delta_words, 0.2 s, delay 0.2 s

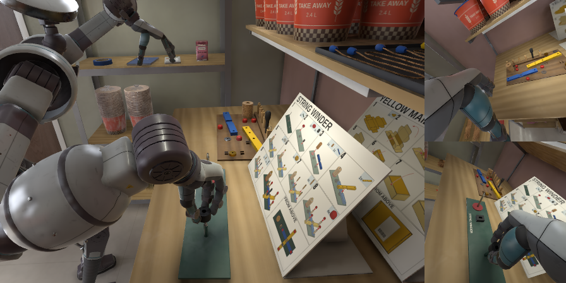R -32 414 445, 0 100 0, 59 0 81, 22, tips 22 35 153, 30 77 154, 6 78 154. L -248 203 1147, 0 100 0, -91 0 -41, 119, tips 21 14 152, 30 -130 154, 6 -130 154. Camera 1406, -1 47 88, 100 2 0

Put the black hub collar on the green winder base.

R right 1 down 5 away 1 close 15t502514497i500492498m500493498
